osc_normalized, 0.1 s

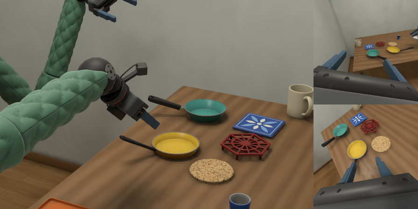R 616 -326 173, 63 32 -71, 38 -92 -8, 57. L 673 321 299, 67 -71 -23, -74 -59 -32, 110. Camera 364 -1482 729, 21 89 -40, 97 -23 0

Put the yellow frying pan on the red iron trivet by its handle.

[0.017, 0.105, -0.054, -0.050, 0.083, -0.035, -0.04, 0.000, 0.000, 0.000, 0.000, 0.000, 0.000, -1.00]
